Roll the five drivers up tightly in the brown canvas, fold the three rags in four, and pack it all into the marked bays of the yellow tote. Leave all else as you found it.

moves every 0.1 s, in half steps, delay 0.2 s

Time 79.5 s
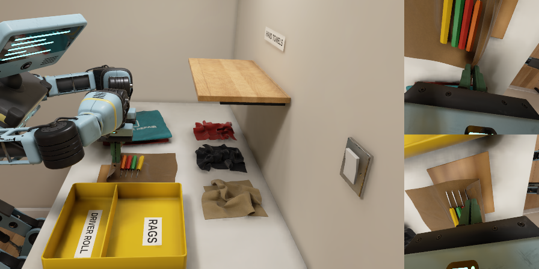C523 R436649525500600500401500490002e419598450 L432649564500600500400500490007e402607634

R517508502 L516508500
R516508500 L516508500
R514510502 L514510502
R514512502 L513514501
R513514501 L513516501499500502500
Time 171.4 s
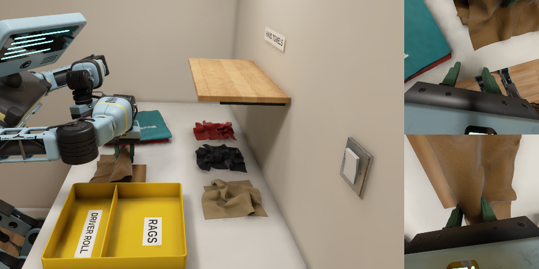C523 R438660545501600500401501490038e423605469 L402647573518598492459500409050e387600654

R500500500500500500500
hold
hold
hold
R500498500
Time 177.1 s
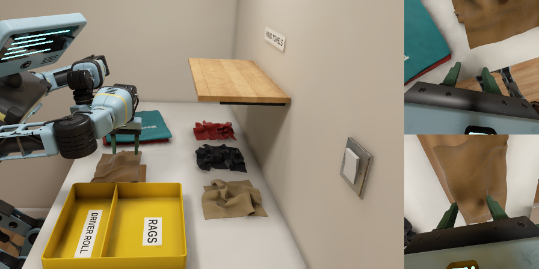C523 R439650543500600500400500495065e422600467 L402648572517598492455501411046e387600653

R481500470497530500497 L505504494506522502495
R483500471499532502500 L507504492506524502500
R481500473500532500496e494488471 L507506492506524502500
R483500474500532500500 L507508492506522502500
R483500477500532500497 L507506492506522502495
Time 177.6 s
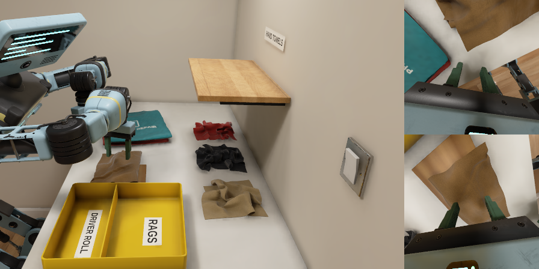C523 R435650535500600500403500524059e422600459 L403648571513599495438504422041e390601650

R482502479499532502500 L507506492506522502500e509498489
R482500479499530502497 L508508494505522504500e508498488
R483500480500530500500 L508508494506522502500
R483502483500532500497 L507508492506522502495
R483500485500532500500 L508508491506524502500
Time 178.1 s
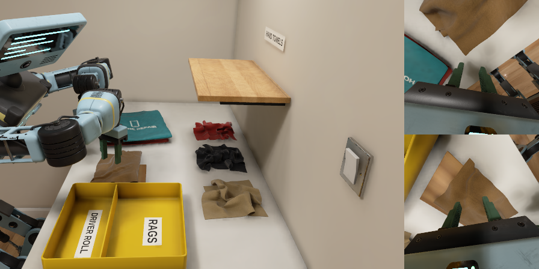C523 R430650528500600500414500551049e420598452 L405650569510600497422506437036e393602647

R485500487500532500497 L507510492506524502500
R484502488500532500500 L508510494503522503500
R484504491499532502497 L509510492503520503496
R484506491499530502500 L508510491502518501500
R484510491500530500497 L508512491500518503500
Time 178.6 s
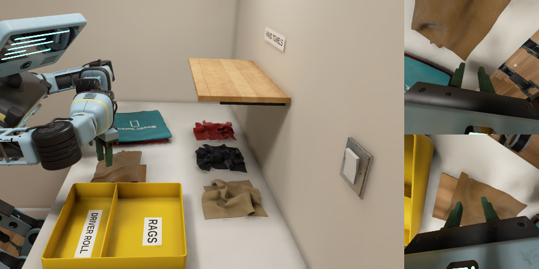C523 R425650524501600500434500575043e418597447 L407653567507600500411506456031e396603643

R484516494500532500500e497496492 L508514491500518503500
R484520494500532500497 L509514492500518503497
R487522494500532500500 L511516491500518503500
R487524494500532500497 L511518491500518503500
R486526495500532500500 L509518489500518503500
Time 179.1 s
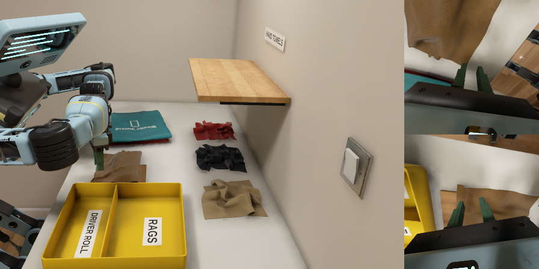C523 R421654522500600500459500591034e418597445 L410656564505600500404504472024e398606641

R486526495500530500500 L509516492500516503500
R489522498500524500500 L508514494500514503500
R493514499500518500500 L505510494502510501497
R496508499 L504506495500506500497
hold
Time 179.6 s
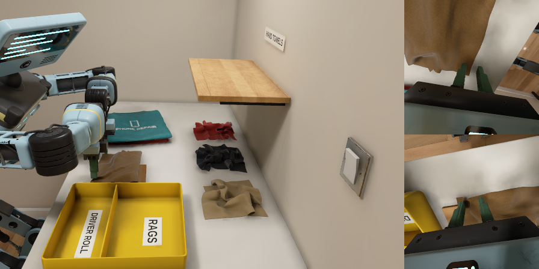C523 R417660521500600500486500599031e418600444 L412661562502600500401502488024e399609638

hold
hold
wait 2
R500502500
R501504498 L500504500
R501508496 L502506501
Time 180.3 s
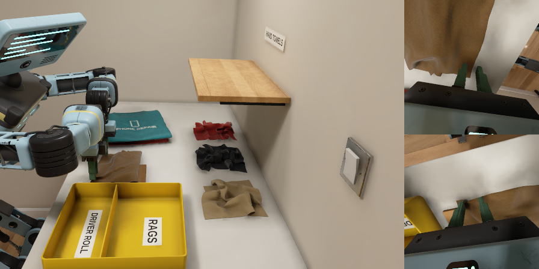C523 R417661521500600500489500599031e418600444 L413662562502600500400502490021e400609638

R502510494 L502508501
R502510494 L503508500
R502508494500502500500 L503510500
R501506496500502500497 L501508498500498500500
R500506497500500500496 L500504500
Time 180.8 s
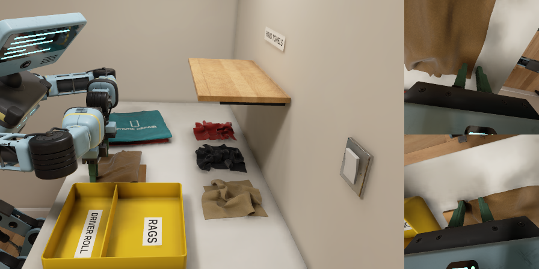C523 R417663520500600500489500599031e418601443 L413663562502600500401502490021e400610638

L500502500
R501500498500500500503
hold
R500500500
hold
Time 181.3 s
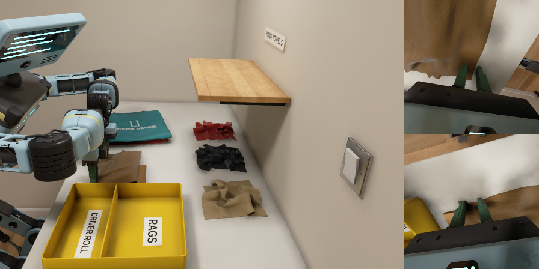C523 R417665519500600500490500599028e417602442 L414664562502600500401502489021e400611638

hold
hold
R500502500 L500502500
R500504500 L500504500
R500506500 L502506501
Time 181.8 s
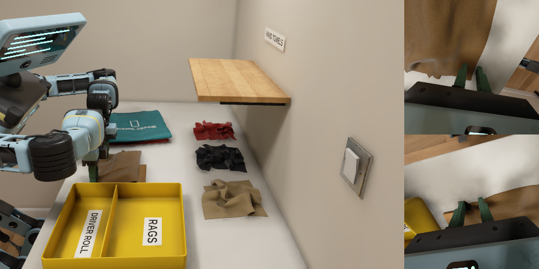C523 R417665519500600500490500599030e417602442 L414664562502600500401502489021e400611638

R500506500 L502506501
R500506500 L500504500
L500506500
hold
R500506500 L500504500
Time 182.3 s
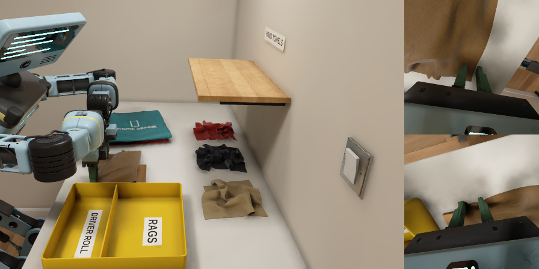C523 R417666519501600500490500599030e417603442 L414665562502600500401502489021e400612638

L500504500502500501500
hold
hold
R500506500500500503493 L500504500500500500497
L502504501
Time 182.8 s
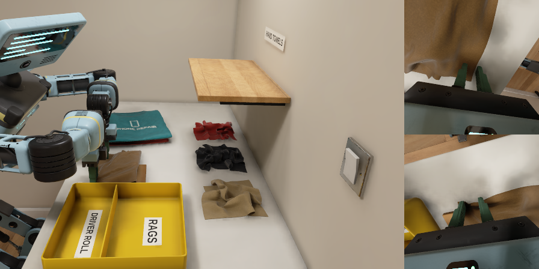C523 R417666519501600500490500599030e418603442 L414665562502600500401502489021e400612638

R500504500500500500490 L503504500500500500493
L503504500
R500506500500500500493 L503504500502500501496
L504504501
R500504497502500501496 L503506503499500502497
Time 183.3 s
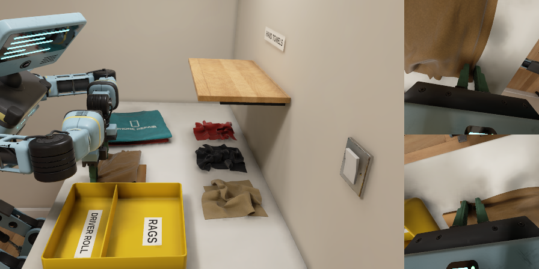C523 R417666519500600500490500599013e418603442 L414665562503600500401503489009e400612638

L503506503
R500506500499500502495 L502504501502500501495
L504504501
R501506498
hold
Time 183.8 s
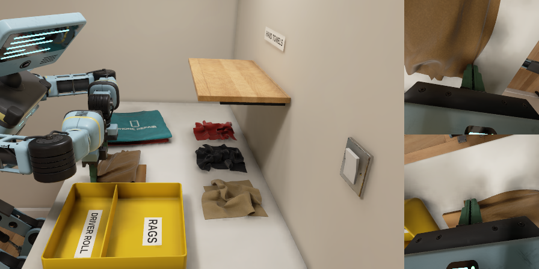C523 R417666519500600500490500599002e417603442 L415665562502600500401502490002e400612638

R501504498 L500506503
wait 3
R504498498 L502498501
R507488498 L502492501
R510474501 L504480501500500503500
R510466501 L504470501
R510462501 L506464502500500503500
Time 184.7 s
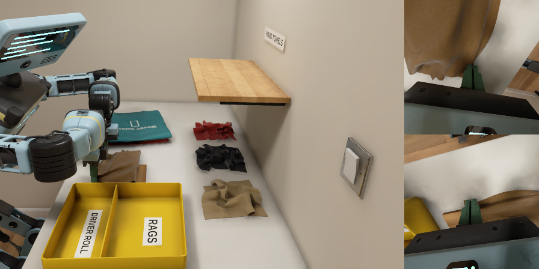C523 R418665519499600500490500599002e417603442 L415664562502600500401502489002e400611637

R510462501 L507464501
R508462499 L507462501
R508460499 L507460501
R508460499 L510460501
R510464501 L510462501
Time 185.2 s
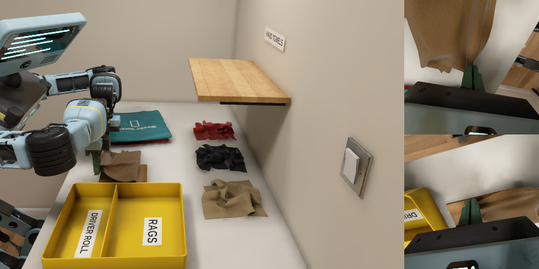C523 R421655520500600500490500599002e417598442 L417655562500600500401500489002e400607637

R510464501e496478502 L511464502
R513466501e495474503 L511466502
R516466500e496480502 L516466500e500478494
R518468500 L520468502e500478494
R523466501 L524468503
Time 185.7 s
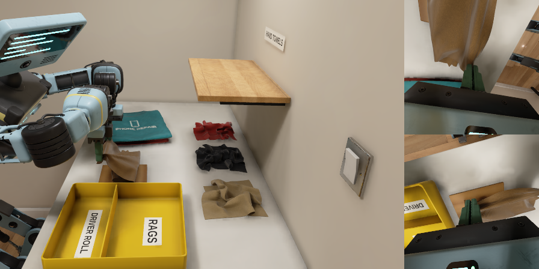C523 R423644520500600500490500599002e416592443 L420645562500600500401500489002e400602636

R524470503 L524470503
R527470502 L527470502
R530472502 L530472502
R533476502 L531474504e498472490
R533478502501500498500 L531478504e494462492
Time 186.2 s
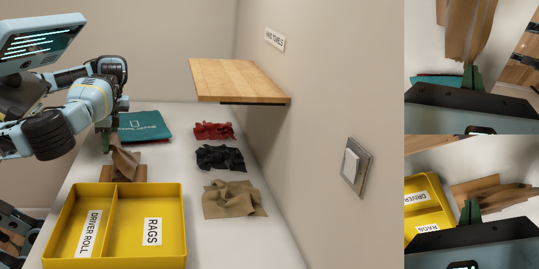C523 R429636520499600500490500599002e416589445 L426636563500600500401500489002e400597634

R531482501 L531482504
R533484502 L533484502
R534486503 L534486503
R534486503 L534488503
R537488503 L536488505
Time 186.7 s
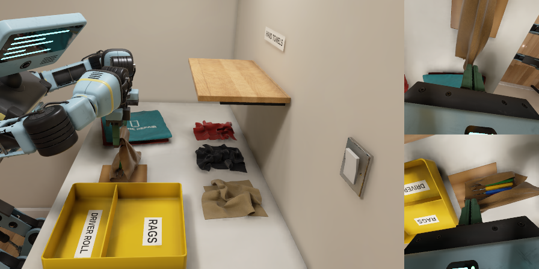C523 R438630521500600500490500599002e416588448 L435630564500600500401500490002e400591631

R538490502 L537488503
R540492503e504492522 L540492503
R540492503 L540494503
R531494504 L531496504
R523500501 L521498503
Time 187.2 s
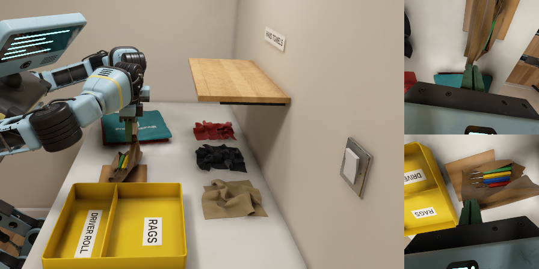C523 R448627522500600500490500599002e417587453 L445627565500600500401500490002e402591626

L513500501
hold
R500500500
hold
hold
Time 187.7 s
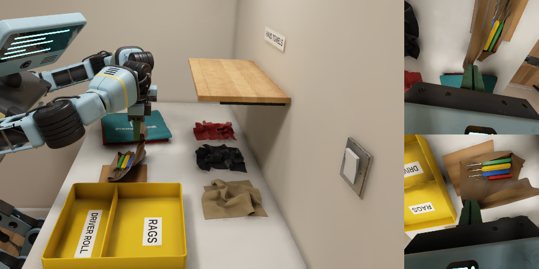C523 R453626523500600500490500600002e418587456 L450627565500600500401500490002e403591623

hold
hold
R511500499500500497500 L510500501500500497500
R524500503501500493500 L521500503501500493500
R537500503501500490500 L534500503501500490500e500494494
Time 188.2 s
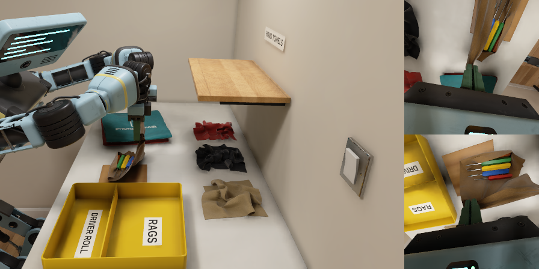C523 R454626523500600500490500600002e418587456 L450627565500600500401500490002e403591623

R546502503501500487500 L544500504501500487500e501492490
R547502504500500484500 L547500504500500484500
R547504504502500483500 L546502503500502484500
R544506504502500486500 L544504504501502487500
R543514503501500490500 L541512504501500490500
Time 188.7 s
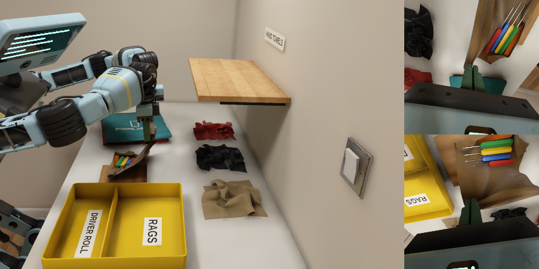C523 R463627524509600501490500599002e418587459 L460627566510600501401510490002e404590621

R540520503501500493500 L539522505502498491500
R538528502501500493500e503508508 L537528503501500493500
R537532503501500490500 L536532502501500493500
R536534505501500490500 L536536502501500490500
R534536503501500493500 L534536503
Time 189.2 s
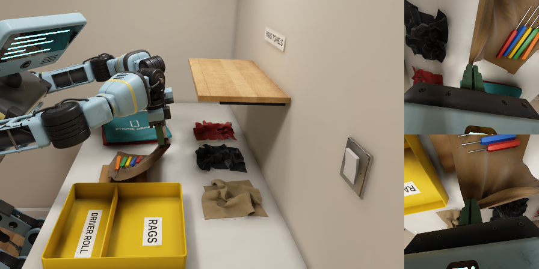C523 R475631525519598502490500599002e420590462 L471631567519598502402519490002e405592618

R533534502500500494500 L534534503500500494500
R531532501501500496500 L531534501500500494500
R530534502501500496500 L530534502
R529536504 L529536504501500496500
R527538502500502497500 L527538502e503512487
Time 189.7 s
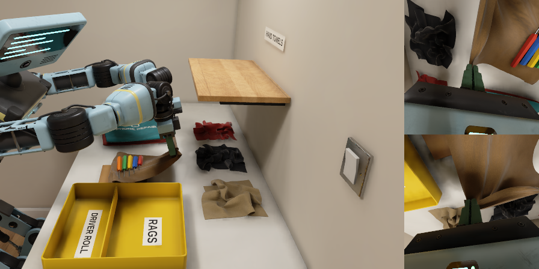C523 R484640526525597503489500599002e421595465 L480640568524597502404525490002e407598615

R524538503500502497500 L524538503500500497500
R523538501501500496500 L521538503500500497500
R520540502 L520540502
R517540502 L518540500
R516542500 L516542500
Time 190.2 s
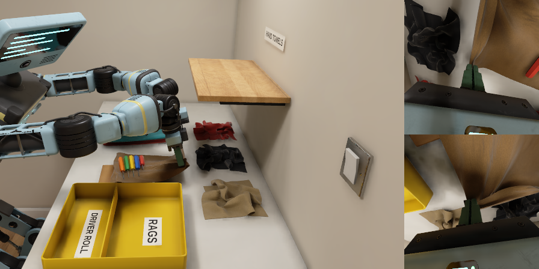C523 R491650526527596503490500599002e423601469 L487651569527596502404527490002e409603612

R514542502 L514542502
R510534501e502514510 L510534501
R507524501e502504510 L506524500
R503512500e502504504 L502512501
hold
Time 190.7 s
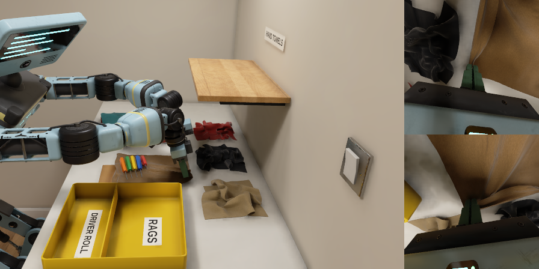C523 R495661527528596503490500599002e423607472 L491661569527596503404527490002e410609608

L500500500
hold
hold
hold
R500502500500500500510 L503500500500500500510
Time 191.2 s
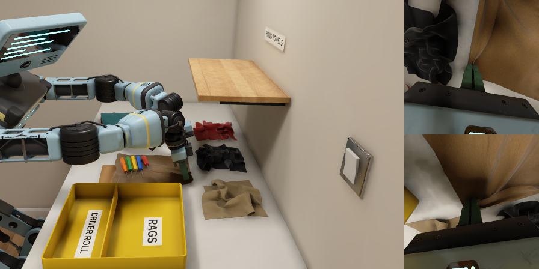C523 R495663527528596503490500599002e423608472 L491663569527596503404527490002e410610608

R500502500500500500524 L506502500500500500518
R503504500 L510502501
R504504501 L513502501
R509502502 L513500501
R513498501 L513498501
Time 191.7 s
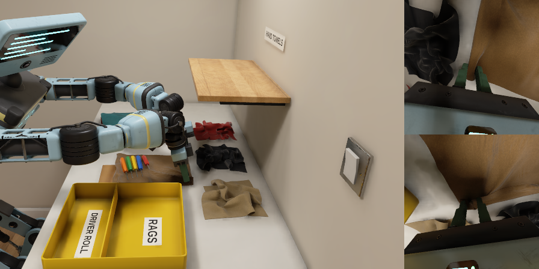C523 R495663527528596503490500599026e423608473 L492663570527596503404527490020e410610606

R507492501 L507492501
R500484500 L502486501
R497480500 L497482503501498498500
R496482499 L496482502
R496484499 L496484502500500500500
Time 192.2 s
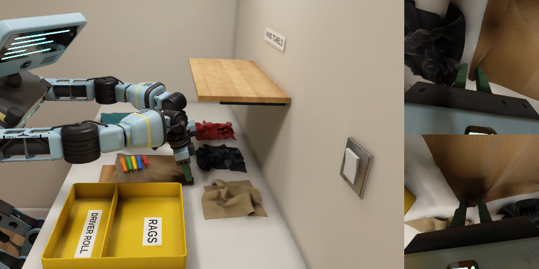C523 R497662527528596503490500599026e423608475 L495662570527596503404527490020e410610603

R496484499 L496484502
R497486500 L496486502
R500488500 L497490500
R500494500
L500498500
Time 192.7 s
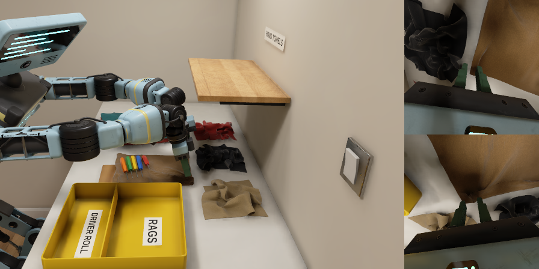C523 R496657527528596503490500599026e423605474 L493657570528596503404528490020e410608605

hold
hold
R493496499499494502503 L495498503
R484492500497486503509 L486496507500500503500
R476488500496476505500 L479490511500500506500
R470486501493470505507 L474488512499500507500e493482529
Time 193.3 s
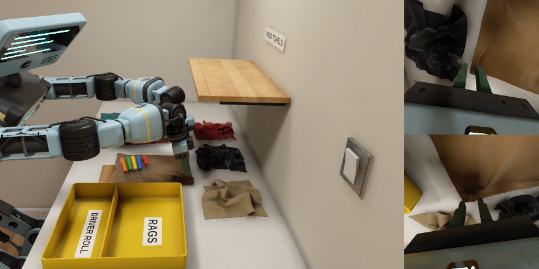C523 R495656527527596503488500599029e423605473 L493657570527596503404528490020e410607606

R466484502492468506500 L470488513499500507500e494486534
R465486504493468508506e498484487 L468490515499500507500e495494533
R466488505495468506500 L470490516499500507500e492494533
R468486504493468505506 L471488515499500507500
R466490505492468506500 L470490513499500507500
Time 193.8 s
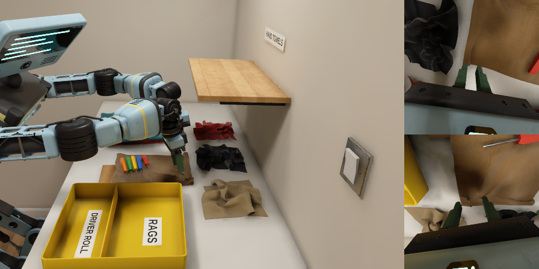C523 R487653527521598504462505593048e423602469 L486654574522598503403522490020e408605614

R468490506495468506506 L470490513499500507500
R468492506495468506500 L471488515499500507500
R468494506493468505507 L470488513499500507500
R466494508492468506500 L471490515499500507500
R468496509493468508505 L471490515499500507500
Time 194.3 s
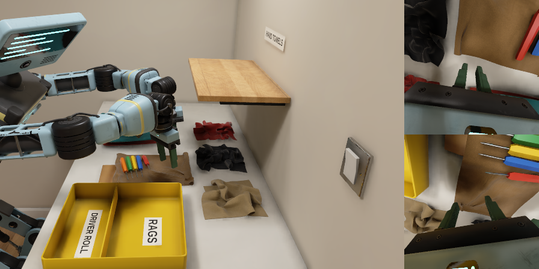C523 R478650529515599504436507577060e422600466 L478651577516599502402516490020e406603621

R468498509495468506500 L471490515500500506500
R468500509496468505506e498492496 L470488513500500506500
R468500509496468505500 L471488512500500506500
R468500512497468503505 L471490515499500504500
R468502515499468504500 L471492515499500504500
